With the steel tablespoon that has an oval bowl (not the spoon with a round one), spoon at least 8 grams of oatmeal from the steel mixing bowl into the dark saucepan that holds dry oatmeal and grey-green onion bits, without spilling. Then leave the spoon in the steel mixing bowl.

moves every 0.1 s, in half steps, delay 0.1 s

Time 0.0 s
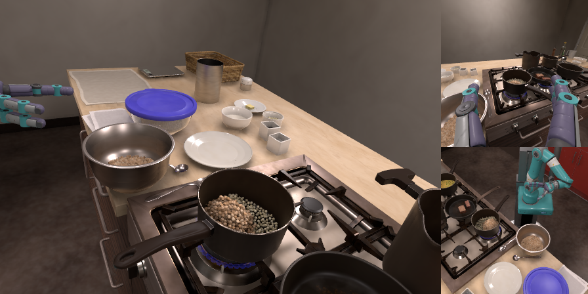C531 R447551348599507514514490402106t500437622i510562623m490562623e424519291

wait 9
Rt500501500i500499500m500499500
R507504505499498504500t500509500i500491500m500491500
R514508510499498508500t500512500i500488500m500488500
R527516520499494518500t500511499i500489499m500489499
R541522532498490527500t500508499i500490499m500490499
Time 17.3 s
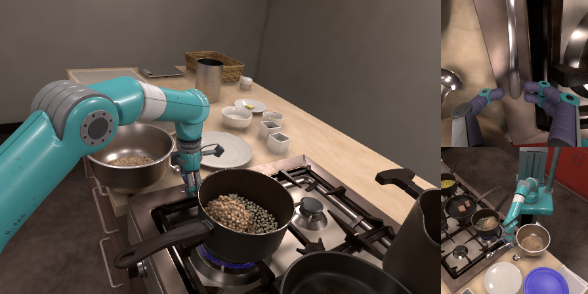C531 R499623393506600503540500408026t500479608i510519609m490519609e461550337

R500506500
R500504500500502500500
R500506500
R500506500
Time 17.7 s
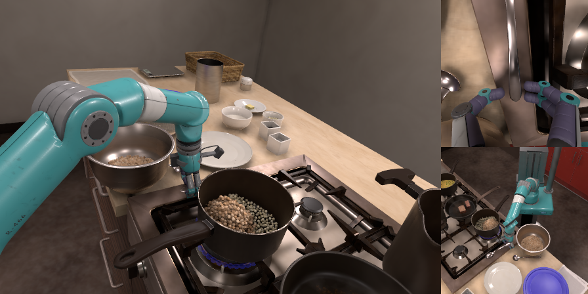C531 R499624393506600503540500408026t500479608i510519609m490519609e461551337

R500506500
R500508500
R500500500m500501501
Rm500501502
hold
Rm500501502
hold
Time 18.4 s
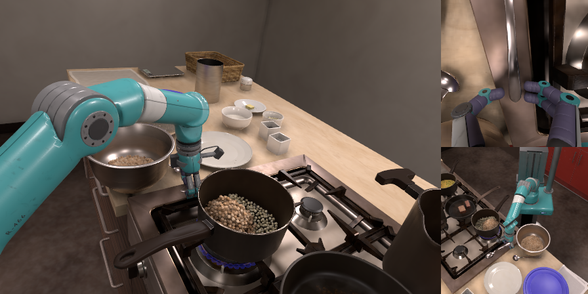C531 R499624392506600503540500408025t500479608i510519609m490519609e461551337

hold
Rt500503500i500498500m500498501
Rt500505500i500495500m500495500
Rt500505500
Rt500504500i500495500m500495500
Rt500503500i500495500m500496500
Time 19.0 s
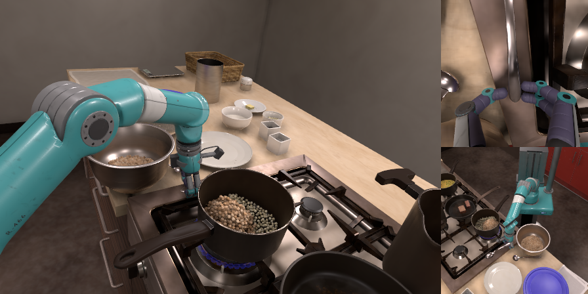C531 R499624392506600503540500408016t500484608i510515609m490515608e461551337

Ri500495500m500496500
Rt500498500i500500501m500500501
Rt500500499i500499499m500499500
Rt500502498i500498498m500499499
hold
Rt500504499i500497499m500498499
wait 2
R500500500
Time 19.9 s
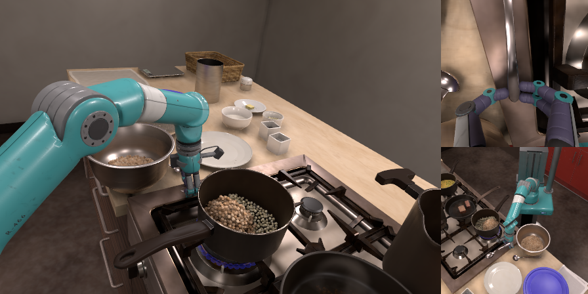C531 R499624392506600503539500408013t500485608i510513609m490512608e461551337

R500498500
R500494500
R500492500
R500488500
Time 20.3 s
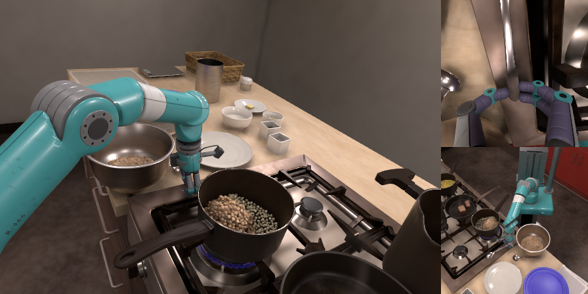C531 R499623392506600503539500408012t500486608i510512609m490512608e461550337

R500484500m500497499
R500478500
R500476500
R500474500
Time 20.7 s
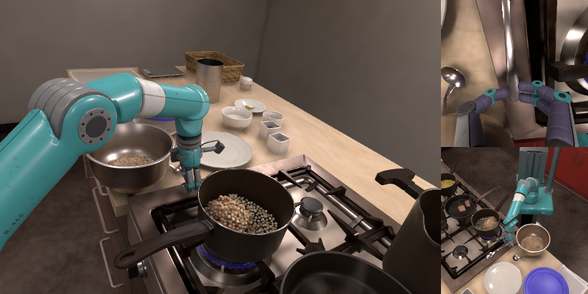C531 R499619392506600503540500408011t500486608i510511609m490512608e461549336

R500474500
R500484500
R500494500
hold
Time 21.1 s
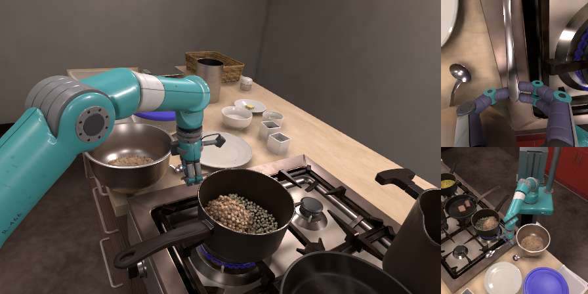C531 R499615392506600503540500408011t500486608i510511609m490512608e461549336

hold
R500492500
R500482500
R500464500
R500446500
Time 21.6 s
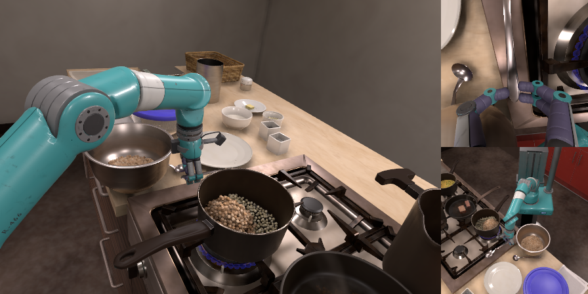C531 R499612392506600503540500408011t500486608i510511609m490512608e460548335

R498430498498498500500
R495420495498496500500
R486414490498492498500
R477410483498486498500
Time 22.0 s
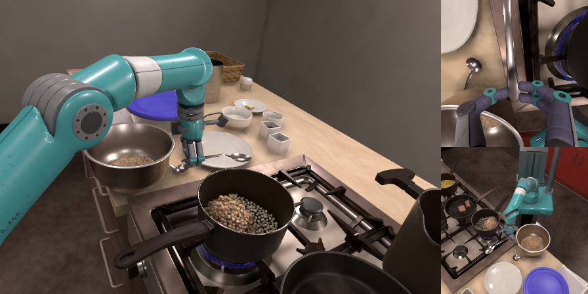C531 R498597392506600502541500409011t500486608i510511609m490512608e459546335

R468418474496480499500
R461432465494474499500
R454452458490466497500
R447470455490458497500
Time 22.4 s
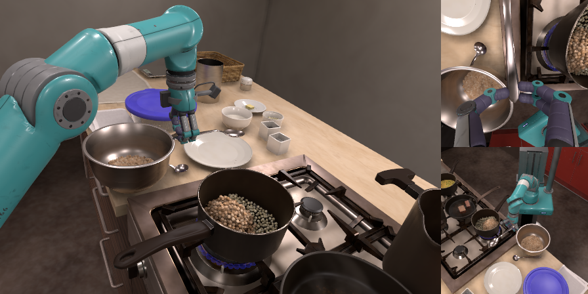C531 R491580386507600500556496417011t500486608i510511609m490512608e453538329

R443490454490454497500
R443504452489452495500
R440510450487450496500
R440510450487450496500
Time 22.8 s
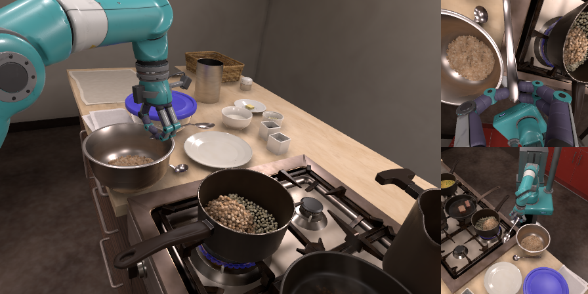C531 R479579375511599495581488442011t500486608i510511609m490512608e443527317

R440512450488450498500
R442512450488452498500
R447512455485454496500
R452514462483458492500
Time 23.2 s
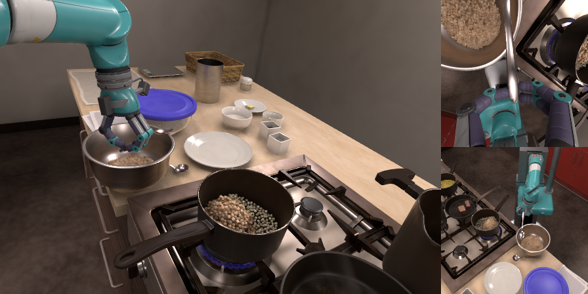C531 R466581365517598491595482476011t500486608i510511609m490512608e435522306

R462518475480464489500
R474520490476472485500t500504498i500497499m500497499
R487522506469480484500
R495520519465488485500
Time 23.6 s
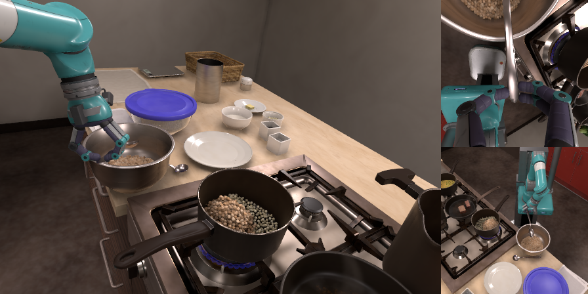C531 R459585360529594481596471505011t500486608i510511609m490512608e432522309

R500516526464492487500
R502512528462496491500
R502508530465498497500
R502508530468498501500
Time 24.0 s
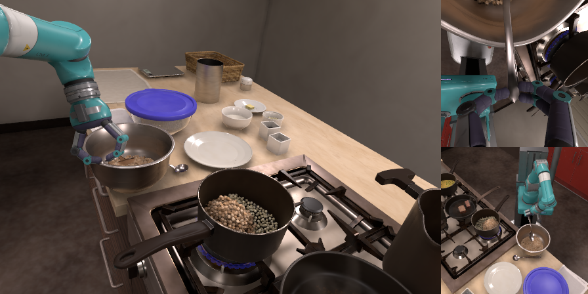C531 R459588365537583458593467518011t500486608i510511609m490512608e432531326

R501512524476500501500
R501516520484500500500
R500516514492500499500
R499516510496500501500
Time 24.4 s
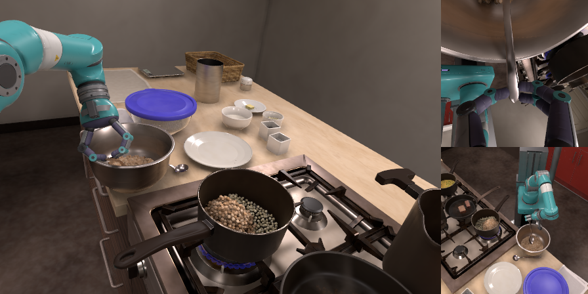C531 R459591370537575446593471524011t500486608i510511609m490512609e433539336

R501512506498500500500
R501506504
R500502502
Rt500502499i500498499m500498499
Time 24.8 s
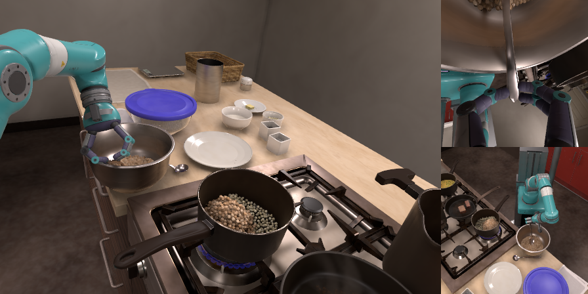C531 R459593371537575445593472524011t500486608i510511609m490512609e433540338

Rt500501500i500499500m500499500
Rt500499500i500501500m500501500
Rt500498500i500502500m500503500
Rt500496500i500504500m500504500
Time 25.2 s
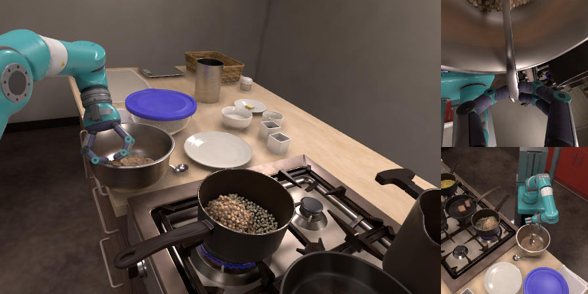C531 R459593371537575445593472524012t500485608i510511609m490512609e433540338

Rt500495500i500505500m500505500
Rt500493500i500508500m500507500
Rt500495500
hold
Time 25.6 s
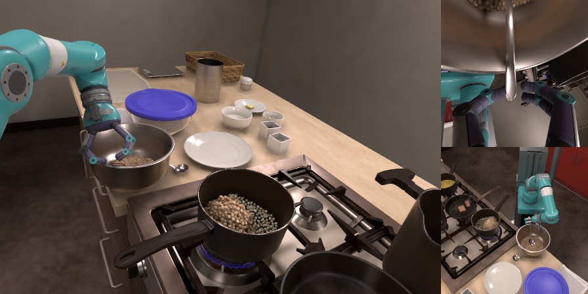C531 R459593371537575445593472524024t500479608i510517609m490518609e433540338

Rt500500499
Rt500501500
hold
R500498502
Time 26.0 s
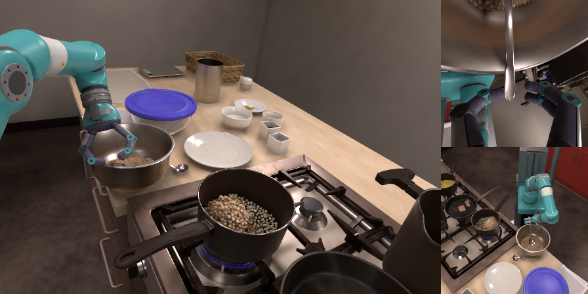C531 R459593371537575445593472524028t500478608i510520609m490521609e433540338

R495490509
R490484514
R493488509
hold
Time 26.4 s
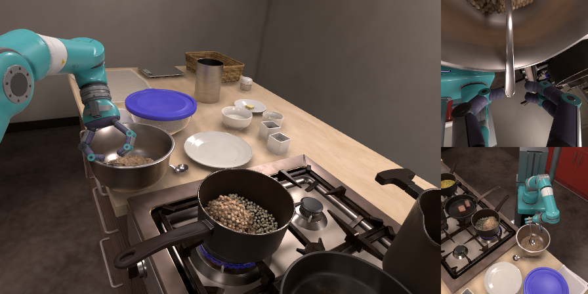C531 R458591373537575445593472524027t500479608i510520609m490521609e432541339

R500500500
hold
hold
hold
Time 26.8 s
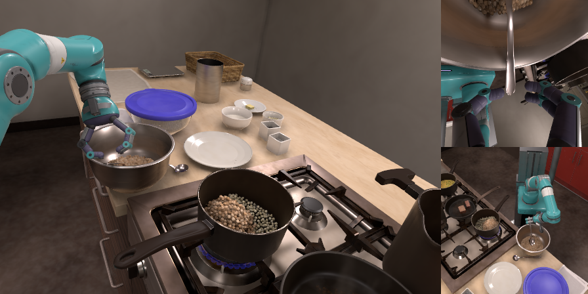C531 R458590373537575445593472524027t500479608i510520609m490521609e432542339

hold
hold
hold
hold
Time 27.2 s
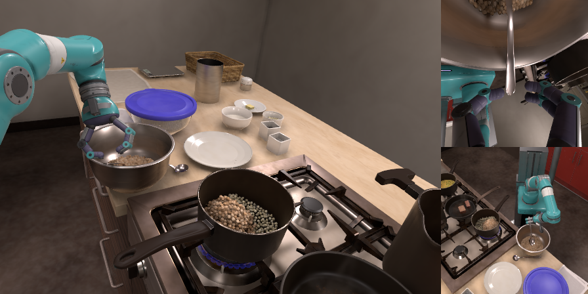C531 R458590373537575445593472524027t500479608i510520609m490521609e432542339

hold
hold
R496496501501494496500t500502500i500498500m500498500
R492492499503486490500t500502499m500499500
